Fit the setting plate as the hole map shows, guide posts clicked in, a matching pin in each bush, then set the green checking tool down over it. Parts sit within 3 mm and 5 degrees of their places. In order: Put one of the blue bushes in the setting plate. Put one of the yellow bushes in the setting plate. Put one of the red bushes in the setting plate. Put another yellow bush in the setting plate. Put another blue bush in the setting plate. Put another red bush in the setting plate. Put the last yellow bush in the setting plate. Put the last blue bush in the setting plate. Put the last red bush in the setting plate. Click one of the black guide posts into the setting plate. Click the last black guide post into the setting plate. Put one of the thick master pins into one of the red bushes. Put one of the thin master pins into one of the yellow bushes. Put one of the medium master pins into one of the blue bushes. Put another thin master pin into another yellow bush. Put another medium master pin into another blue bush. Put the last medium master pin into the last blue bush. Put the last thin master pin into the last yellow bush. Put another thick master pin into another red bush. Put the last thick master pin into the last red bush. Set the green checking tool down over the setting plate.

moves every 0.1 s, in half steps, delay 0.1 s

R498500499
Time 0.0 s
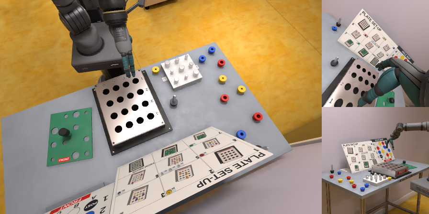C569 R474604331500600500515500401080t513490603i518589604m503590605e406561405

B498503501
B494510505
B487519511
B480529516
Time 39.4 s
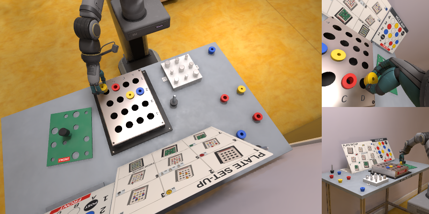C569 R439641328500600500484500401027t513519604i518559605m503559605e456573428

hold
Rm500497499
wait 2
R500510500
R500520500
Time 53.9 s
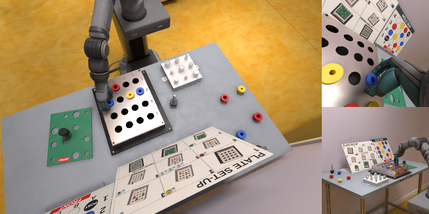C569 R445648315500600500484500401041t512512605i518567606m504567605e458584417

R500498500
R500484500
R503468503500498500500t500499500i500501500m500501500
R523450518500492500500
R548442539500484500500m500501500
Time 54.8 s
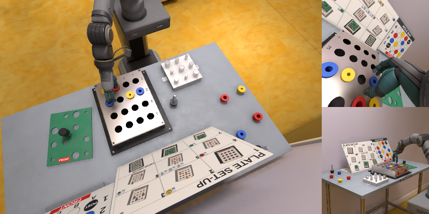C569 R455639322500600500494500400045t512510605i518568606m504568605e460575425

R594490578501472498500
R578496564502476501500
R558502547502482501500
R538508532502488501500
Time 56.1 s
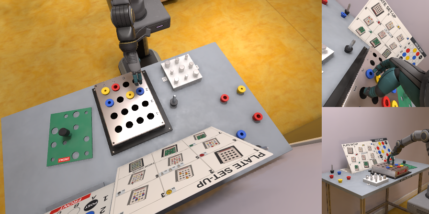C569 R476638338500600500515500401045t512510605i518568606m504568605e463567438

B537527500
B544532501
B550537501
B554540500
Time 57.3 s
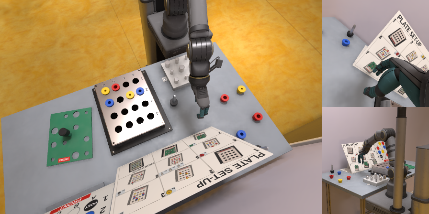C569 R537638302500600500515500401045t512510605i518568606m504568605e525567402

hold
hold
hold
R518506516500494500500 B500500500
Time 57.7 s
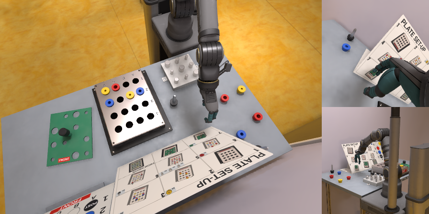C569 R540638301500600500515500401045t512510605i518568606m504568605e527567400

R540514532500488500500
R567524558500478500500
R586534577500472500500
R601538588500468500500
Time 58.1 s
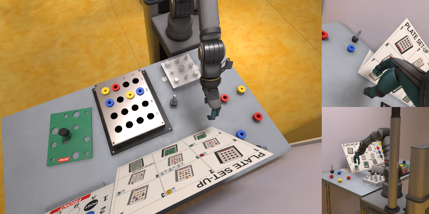C569 R544640305500600500520500402045t512510605i518568606m504568605e527566403

R604540592502466501500
R594538584502470501500
R580534571502474501500
R557530551500482500500
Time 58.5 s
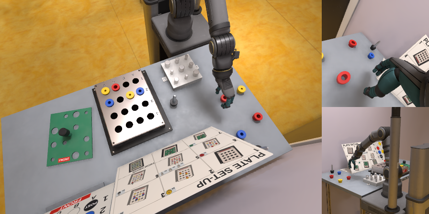C569 R560646318499600500537500407045t512510605i518568606m504568605e528564409

R537526533501488498500
R519518519
hold
R501504503
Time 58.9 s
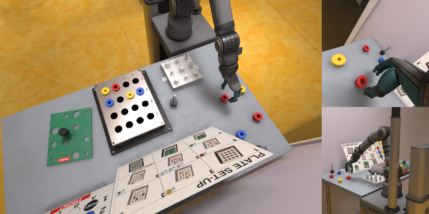C569 R568650325500600500544500410045t512510605i518568606m504568605e529563410

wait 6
R499500497
hold
hold
R501500498
hold
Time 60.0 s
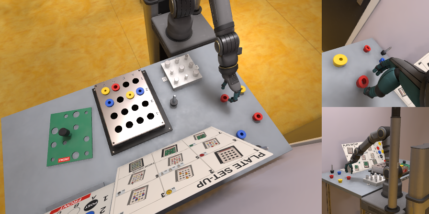C569 R568651325500600500545500410045t512510605i518568606m504568605e529563410

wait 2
R503514497
R506530496
R508546496
R505552497t501503500i500497500m500497500
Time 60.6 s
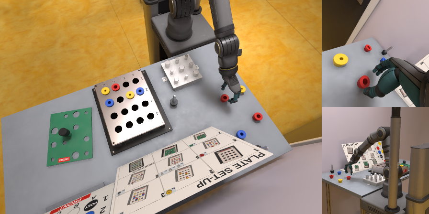C569 R569653325500600500545500410045t512510605i518568606m504568605e529564408

R502548501t501509500i500492500m500491500
R500538500t500512500i500488500m500488500
R498522499t500503500i500498500m500499500
R498512499t500507499i500495499m500498499
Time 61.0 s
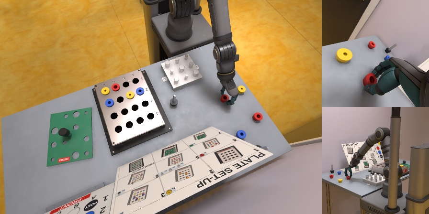C569 R569661325500600500545500411029t513518605i518560606m504560606e530566404

Rt501511498i500494498m500498499
Rt501510498
Rt501510497i500492498m500496499
Rt501510498
R499490497
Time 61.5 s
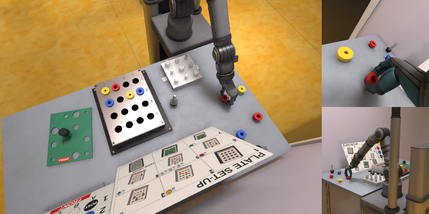C569 R569662325500600500545500411028t513519604i518560605m503560605e531566403

R496470499i499493499
R476448496500506500500
R442432491500516500500
R405430487500526500500
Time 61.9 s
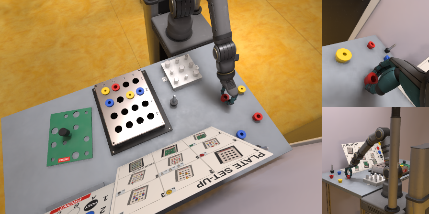C569 R569658325500600500544500410028t513519604i518560605m503560605e530565405

R377436484500534500500
R363446482500538500500
R356452482502540501500
R355454481501540503500
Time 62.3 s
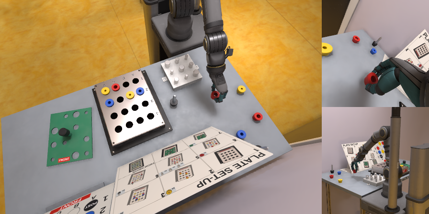C569 R552648323500600500529500404028t513519604i518560605m503560605e526562413

R353454481501540503500
R353456481499540502500
R351462480500540500500
R351472480500540500500
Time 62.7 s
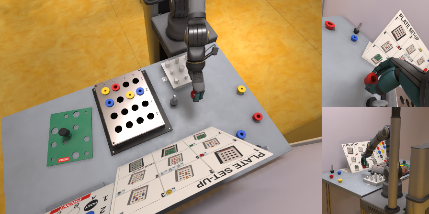C569 R529641320500600500508500400028t513519604i518560605m503560605e523561417

R348484481500542500500
R348492481500542500500
R348496481499542502500
R361500481499538502500
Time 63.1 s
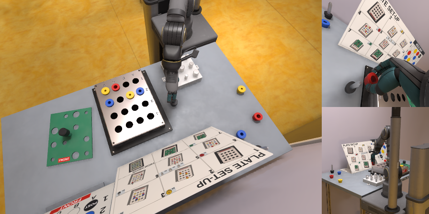C569 R506637317500600500486500401028t513519604i518560605m503560605e521562415

R379506483499532502500
R409514489499524502500
R439520492500516500500
R466520495500510500500
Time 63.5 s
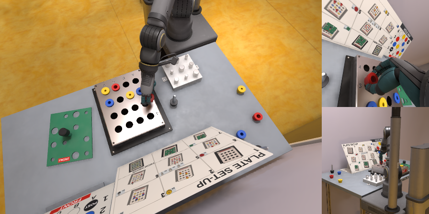C569 R486638315500600500468500405028t513519604i518560605m503560605e519564409

R484514497
hold
hold
R500500500499500502500
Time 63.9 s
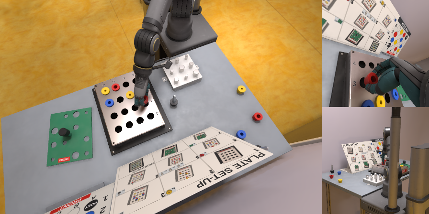C569 R482641314500600500464500407028t513519604i518560605m503560605e518564406

hold
hold
hold
hold
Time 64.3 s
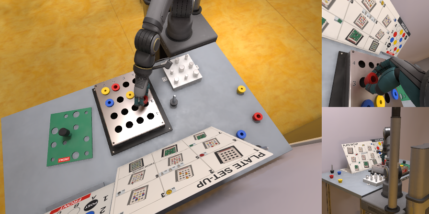C569 R481641315499600500464500407028t513519604i518560605m503560605e518564406

hold
R503512499
R503522497
R505528497
R503526497
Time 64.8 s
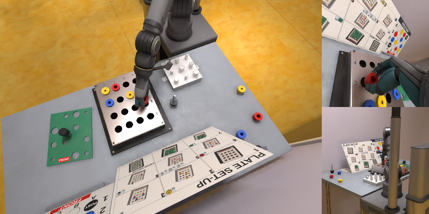C569 R482642314499600500464499407028t513519604i518560605m503560605e518565406

R503524499
R500520500
hold
hold
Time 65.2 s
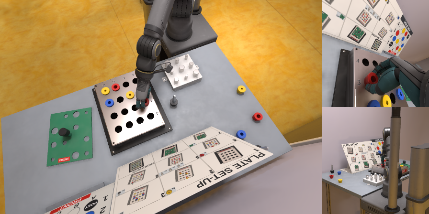C569 R482646314499600500464500407028t513519604i518560605m503560605e518565404

hold
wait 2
R501506498
R501510498t500507499i500494499m500497500
R501510498t500503500i500498500m500499500
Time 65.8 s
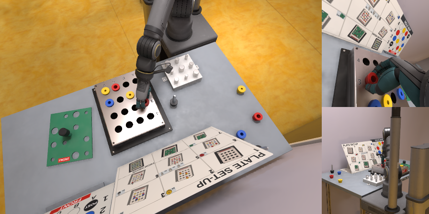C569 R482647314499600500464499407028t513519604i518560605m503560605e518565404

R500508500t500499500i500501500m500501500
R500504500t500499500i500502500m500502500
Rt500499500i500502500m500502500
Rt500498500i500502500m500503500
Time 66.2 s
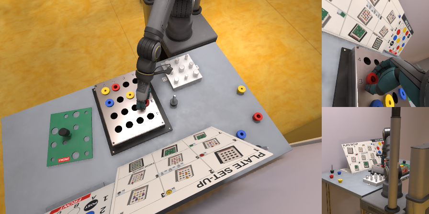C569 R482648314499600500464500407031t513517605i518561606m503561605e517566403

Rt500495500i500505500m500506500
Rt500494500i500506500
Ri500504500
hold
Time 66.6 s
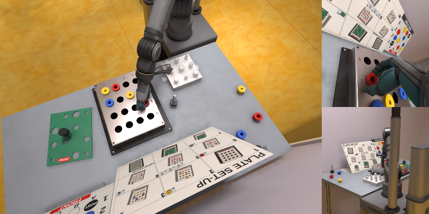C569 R482648314499600500464500407040t512514605i518566606m503566605e517566403

hold
R501480498
R509462499500498500500t500499500i500501500m500501500
R540450492500490500500
R578450488500482500500
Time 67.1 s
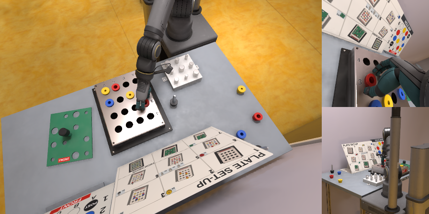C569 R482646314499600500464500407044t512511605i518567606m503568605e518565404

R613462485500472500500
R635478486501468498500
R647492490501464498500
R652498494501462498500
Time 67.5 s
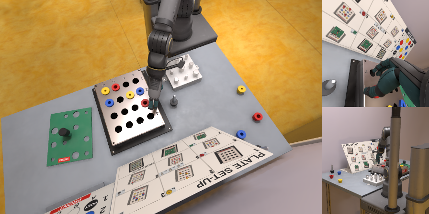C569 R497640312499600500475499403045t512511605i518568606m503568605e520564408

R654504500500462500500
R652506506500462500500
R651510514500462500500
R651512521500460500500
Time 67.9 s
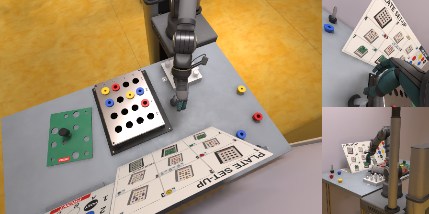C569 R520640312500600500495500400045t512511605i518568606m503568605e523563410

R649514528500460500500
R647516534503460499500
R645516540503462499500
R645516546501462498500
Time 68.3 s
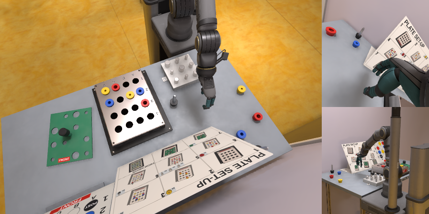C569 R544642315499600500517500401045t512511605i518568606m503568605e526563411

R642516554500462500500
R640516559500462500500
R635516564500462500500
R628516566501464498500
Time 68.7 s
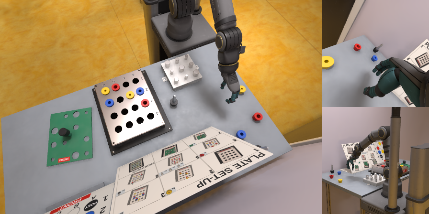C569 R566645323499600500537500407045t512511605i518568606m503568605e529563412

R610518562501468498500
R590522553501474498500
R561526537501482498500
R539526523
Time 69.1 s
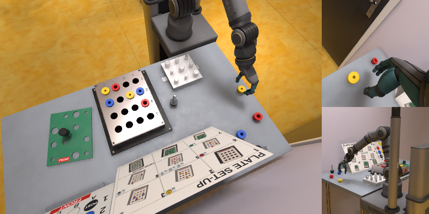C569 R585647332499600500553500415045t512511605i518568606m503568605e532563412

R517520512
R507510504500498500500
hold
hold
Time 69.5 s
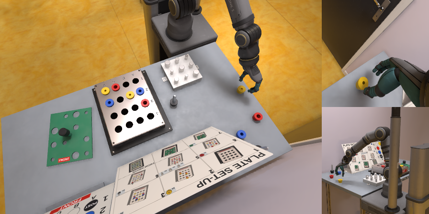C569 R590651336500600500557500418045t512511605i518568606m503568605e534564411

hold
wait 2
R500516500
R500532500
R499546502
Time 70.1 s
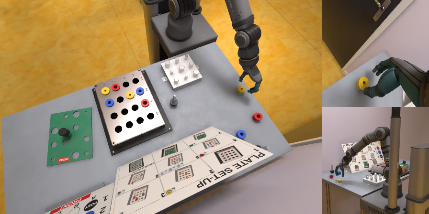C569 R590652336500600500557500418045t512511605i518568606m503568605e534564410

R500550500t500503500i500497500m500497500
R500546500t500508500i500492500m500491500
R500538500t500512500i500488500m500488500
Rt500503500i500498500m500499500
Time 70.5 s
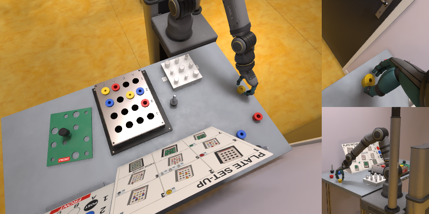C569 R590659336500600500557500418035t512515605i518563606m503563605e536565407

Rt501508498i499495499m500498499
Rt501511497i499494498m500498499
hold
Ri500492498m500497499
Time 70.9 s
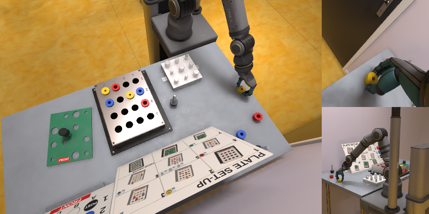C569 R590661336500600500557500418027t513520604i518560605m503560605e537566406

hold
R498490499
R497472497
R479454487500504500500
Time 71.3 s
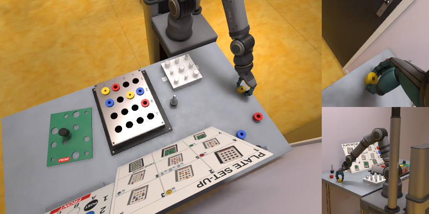C569 R590661336500600500557500418027t512520604i518560605m503559605e537566406

R450442467500512500500
R418446449500522500500
R393458435500528500500
R380470429500532500500
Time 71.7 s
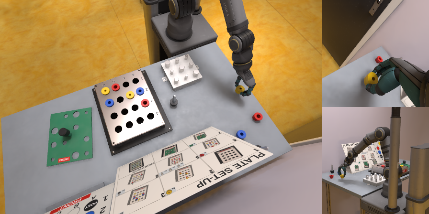C569 R582653331500600500551500414027t512520604i518560605m503559605e533564409

R372476428500534500500
R370478429500534500500
R368478435500534500500
R365480436500534500500
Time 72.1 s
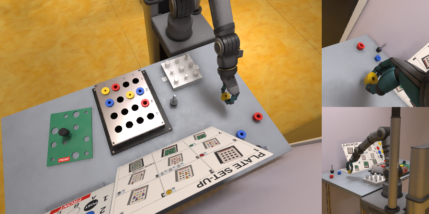C569 R563649320500600500535500406027t512520604i518560605m503559605e529564409

R364480440500534500500
R361480443500536500500
R361480448500536500500
R361480450499536502500
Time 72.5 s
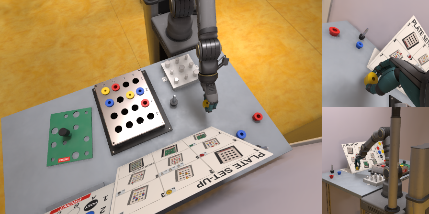C569 R541646311500600500517500401027t512520604i518560605m503559605e526564406

R360480453499534502500
R359480455499534502500
R358480459500534500500
R358480463500534500500
